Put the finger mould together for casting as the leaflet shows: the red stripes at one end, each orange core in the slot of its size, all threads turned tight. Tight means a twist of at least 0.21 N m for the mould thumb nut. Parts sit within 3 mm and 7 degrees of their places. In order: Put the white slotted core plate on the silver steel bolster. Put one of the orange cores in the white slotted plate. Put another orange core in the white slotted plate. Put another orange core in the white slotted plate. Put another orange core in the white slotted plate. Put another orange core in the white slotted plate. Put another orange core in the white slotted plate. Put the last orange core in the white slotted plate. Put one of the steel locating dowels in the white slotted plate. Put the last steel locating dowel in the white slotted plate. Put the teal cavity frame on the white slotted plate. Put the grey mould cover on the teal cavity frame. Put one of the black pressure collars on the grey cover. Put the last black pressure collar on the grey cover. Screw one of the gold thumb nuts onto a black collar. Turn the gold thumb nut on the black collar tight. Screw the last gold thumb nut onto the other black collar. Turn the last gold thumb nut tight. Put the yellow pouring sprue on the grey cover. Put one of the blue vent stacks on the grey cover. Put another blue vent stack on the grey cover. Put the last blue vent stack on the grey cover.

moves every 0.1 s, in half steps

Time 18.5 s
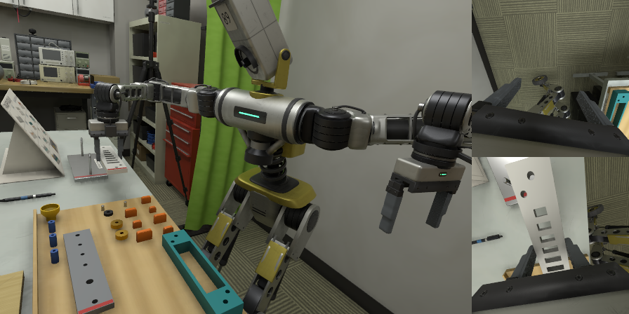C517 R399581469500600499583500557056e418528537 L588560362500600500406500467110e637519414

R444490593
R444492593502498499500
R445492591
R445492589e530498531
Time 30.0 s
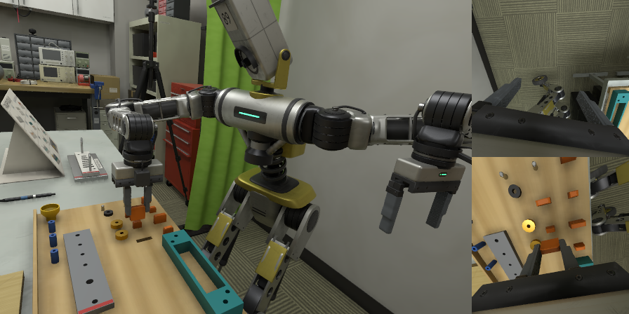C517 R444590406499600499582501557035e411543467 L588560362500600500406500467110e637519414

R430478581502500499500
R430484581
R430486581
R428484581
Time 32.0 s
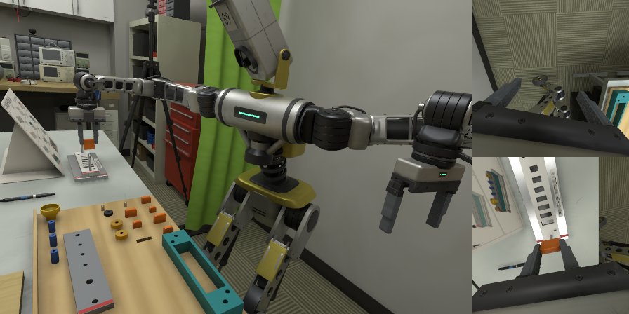C517 R371577490500600499582500557035e422526542 L588560362500600500406500467110e637519414

R472570533
R484576517
R493564506
R498546501
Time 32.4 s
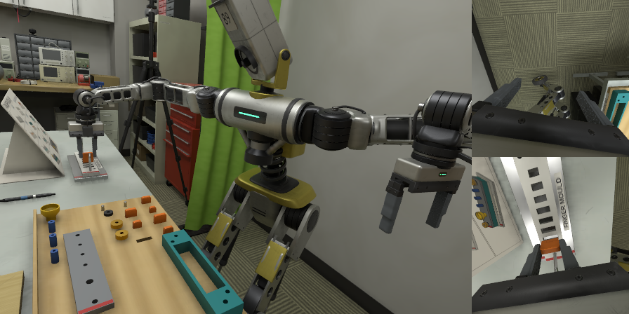C517 R367593495500600500582500557035e421527542 L588560362500600500406500467110e637519414

R502522499
hold
R500500500
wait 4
R500502500
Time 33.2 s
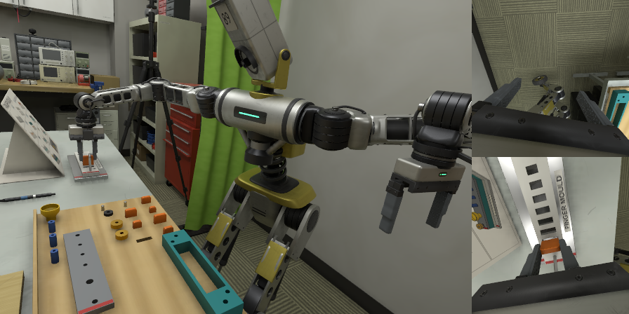C517 R367595495500600500582500557035e421527541 L588560362500600500406500467110e637519414

R499506498
R501510498
R502510499
R501510502
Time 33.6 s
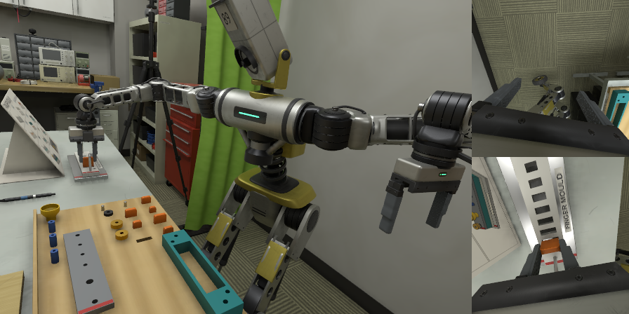C517 R367596495500600500582500557035e421527541 L588560362500600500406500467110e637519414

R500510500
R500510500
R500510500
R500510500
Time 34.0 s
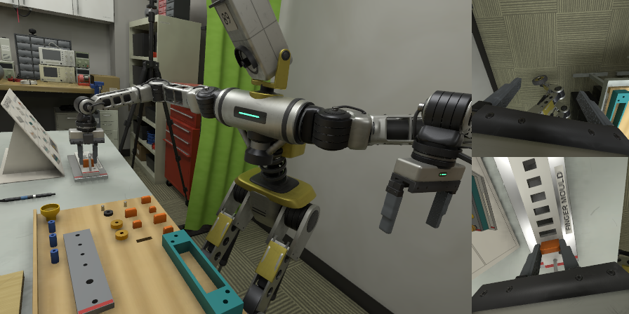C517 R367599495500600500582500557035e421528541 L588560362500600500406500467110e637519414

R500510500
R500508500
hold
hold
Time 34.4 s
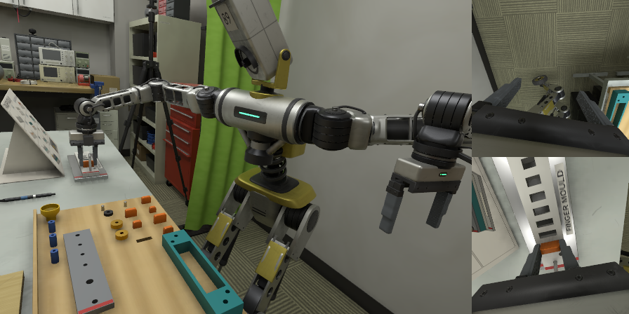C517 R367600495500600500582501557035e421528541 L588560362500600500406500467110e637519414

R500502500502500499511
hold
hold
hold
R500492500
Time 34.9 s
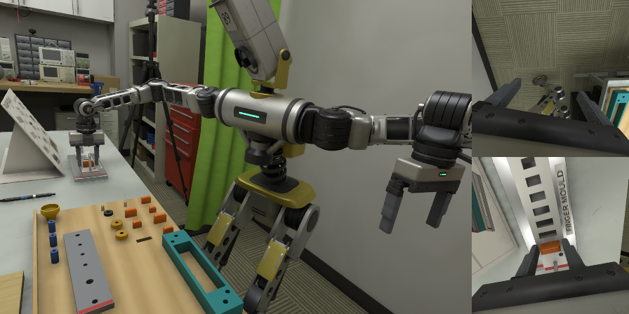C517 R367600495500600500582500557046e420528540 L588560362500600500406500467110e637519414

R500474500
R503450497
R508428491
R525424478
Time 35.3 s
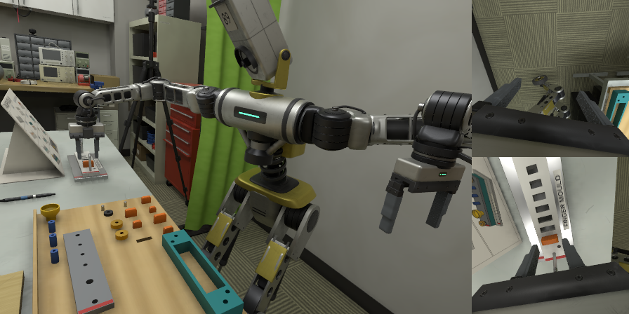C517 R368591494500600500582500557046e422527542 L588560362500600500406500467110e637519414

R548432459
R569454443499500498503
R579480434
R583502428
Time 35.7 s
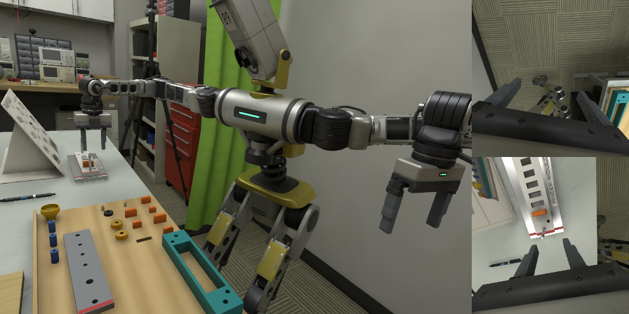C517 R381580483500600500582500557049e422526542 L588560362500600500406500467110e637519414

R585512427
R583514428
R583516428
R583516428e471516458 Le498500501
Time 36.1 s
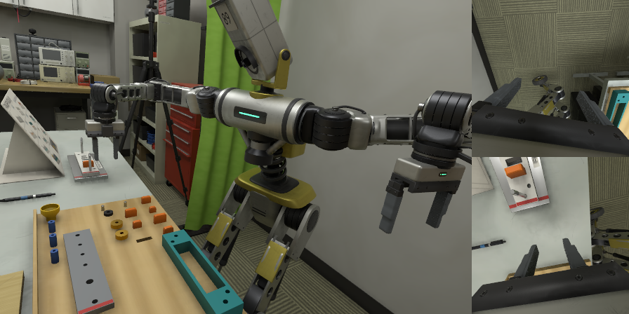C517 R399583468500600500582500557049e418529537 L588560362500600500406500467110e637519414

R583516428e467514449
R581514429
R584516430
R583516428
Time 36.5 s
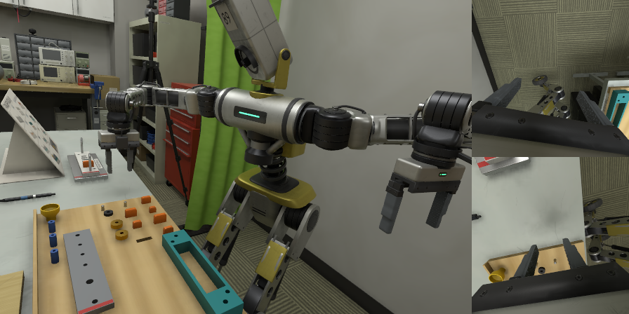C517 R416586452500600500582500557049e411533524 L588560362500600500406500467110e637519414

R583516428
R583516428
R584514430
R584514430e491520390
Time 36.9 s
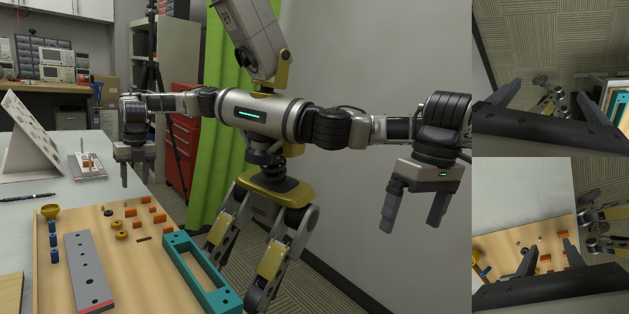C517 R434590437500600500582500557049e406539503 L588560362500600500406500467110e637519414

R582516430e501518387
R578516432e512526390
R573518437e519526401
R560520449
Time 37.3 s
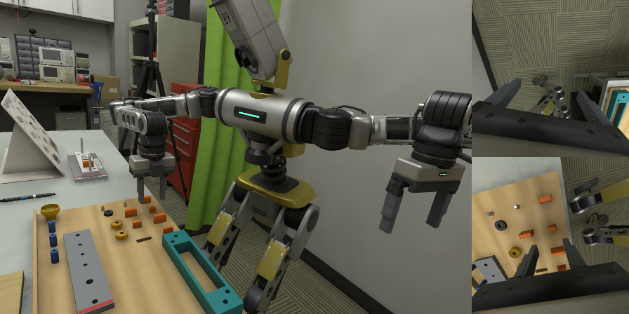C517 R451593422500600500582500557049e407544480 L588560362500600500406500467110e637519414

R542520465
R522514481
R508506491
hold
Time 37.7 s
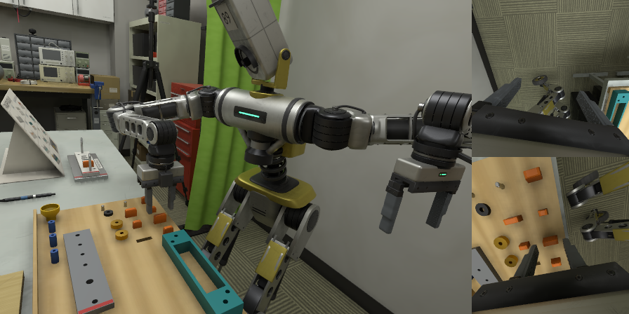C517 R457596417500600500582500557049e410546472 L588560362500600500406500467110e637519414

hold
hold
hold
R500514500500498500500
R500526500
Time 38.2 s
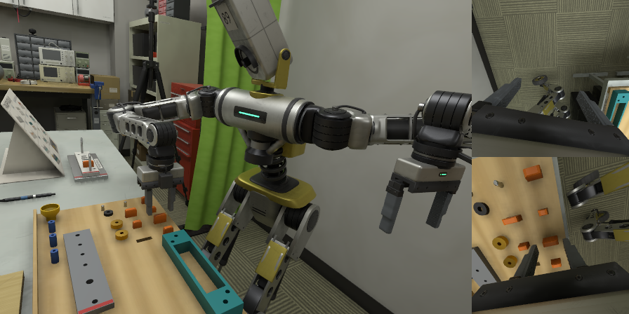C517 R457598417500600500582500558049e410547472 L588560362500600500406500467110e637519414

R501530502
R500528500
R498520501
R500510500
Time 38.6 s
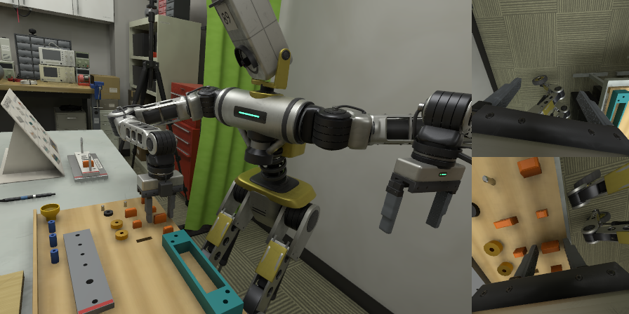C517 R457603417500600500582500558049e411550473 L588560362500600500406500467110e637519414

R500504500
hold
hold
R500500500501500502472
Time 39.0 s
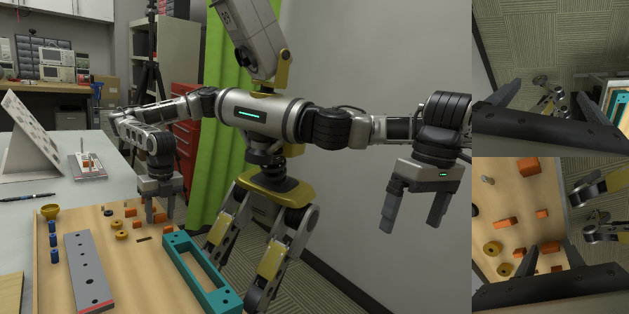C517 R457603417500600500582500558049e411550473 L588560362500600500406500467110e637519414

hold
hold
hold
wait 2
R500482500
